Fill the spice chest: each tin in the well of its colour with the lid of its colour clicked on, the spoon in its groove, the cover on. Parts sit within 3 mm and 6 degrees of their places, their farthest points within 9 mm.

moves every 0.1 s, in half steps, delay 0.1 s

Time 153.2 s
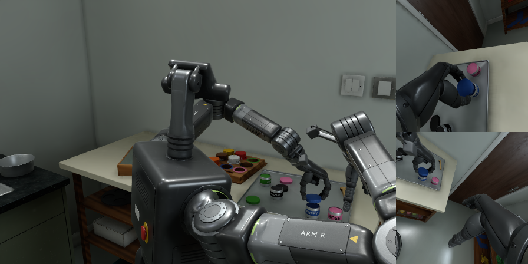C517 R596603446500600500575500566096t515488623i521606624m504606625r487607622l472604602e574578354 L594641522500600500401500487045t515485625i524424625m506424625r490458556l478458551e513571571

hold
hold
L497510499
L499522498
L499528498
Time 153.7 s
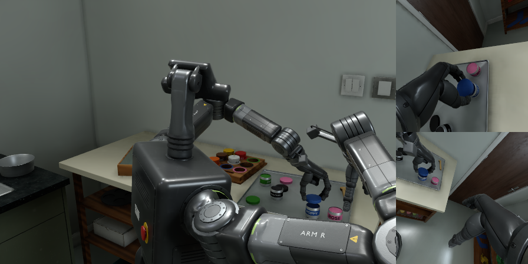C517 R596603446500600500575500566096t515488623i521606624m504606625r487607622l472604602e574578354 L594642522500600500401500487045t515485625i524424625m506424625r490458556l478458551e513572571

L500524500
L498520501
L496516502
hold
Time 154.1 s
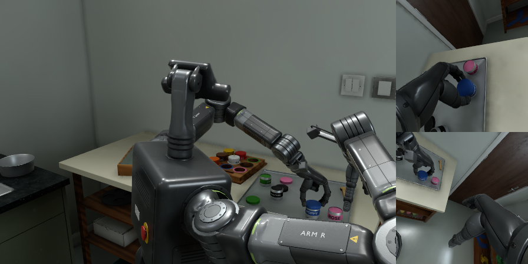C517 R596603446500600500575500566096t515488623i521606624m504606625r487607622l472604602e574578354 L595648522500600500401500487045t515485625i524424625m506424625r490458556l478458551e515575571

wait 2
Lt500494499i500503500m500503499
Lt501500500i500501500m500501500
Lt500501500i500499500m500499500
Lt500502500i500498500m500498500
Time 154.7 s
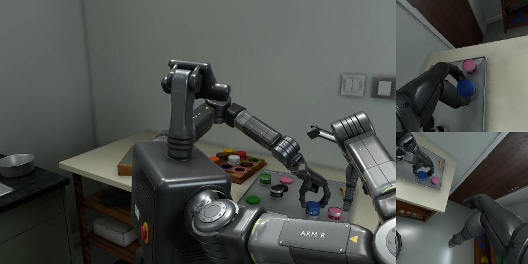C517 R596603446500600500575500566096t515488623i521606624m504606625r487607622l472604602e574578354 L594648522500600500401500487047t515486625i524423625m506423625r490458556l478458551e515575571

Lt500502500i500497500m500497500
Lt500503500i500497500m500497500
Lt500504500i500495500m500495500r500501504l500501503
Lt500502500
Lr500503504l501502506
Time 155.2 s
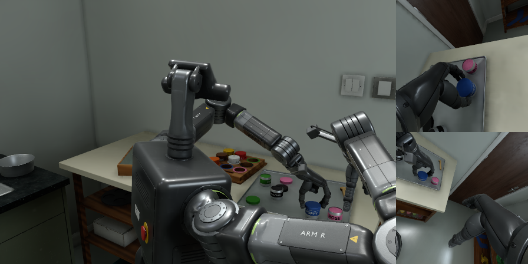C517 R596603446500600500575500566096t515488623i521606624m504606625r487607622l472604602e574578354 L594649522500600500401500487054t515489625i524419625m506420625r490458557l478459551e515575571

Lr500501505
L497490499l500500503
L496476500r500499503l500500502
L483464496500500504500r500500502l500500502
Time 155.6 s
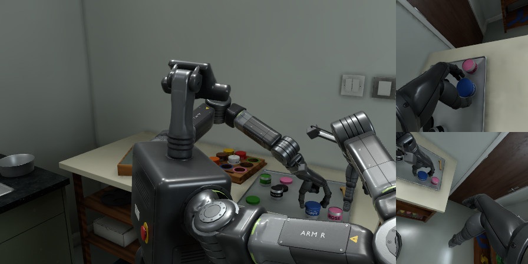C517 R596603446500600500575500566096t515488623i521606624m504606625r487607622l472604602e574578354 L594648522500600500401500487058t515490625i524417625m506417625r490460563l479460557e515575571

L465462493498500512500r500500502e481468501
L454468493497500519500
L456480494497500519500
L470496495499500513500
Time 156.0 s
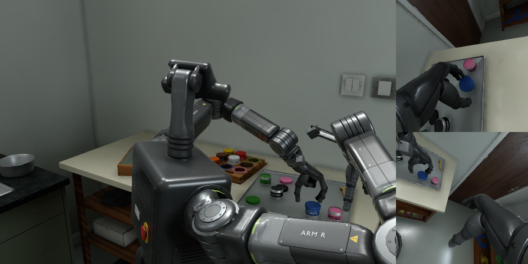C517 R596603446500600500575500566096t515488623i521606624m504606625r487607622l472604602e574578354 L590643521495600500401495487058t515490625i524417625m506417625r490460565l478460559e512570571

L486508497
L494516500499500503500
L496520500
L496520500
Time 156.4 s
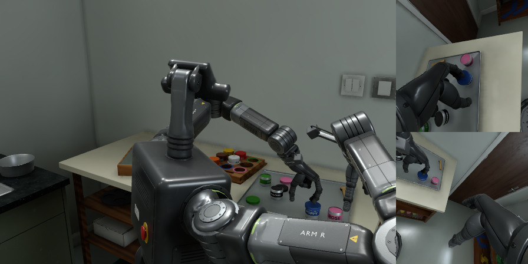C517 R596603446500600500575500566096t515488623i521606624m504606625r487607622l472604602e574578354 L585643521487599499402487487058t515490625i524417625m506417625r490460566l478460559e512570571

L496520500
L496524500m501499500
L494530500
L494530500
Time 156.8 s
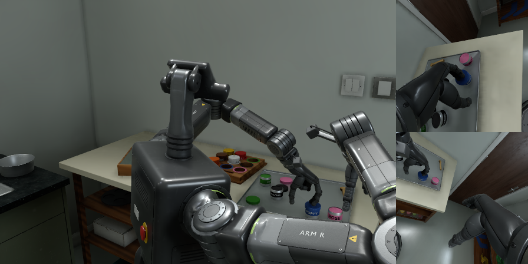C517 R595603446500600500575500566096t515488623i521606624m504606625r487607622l472604602e574578354 L585645521489599498401489487056t515490625i524418625m506418625r490460566l478460559e512572572

Li500497501m501497501
L492524501
L492514501i501496501m501496502
L494502502i501496501e504492494
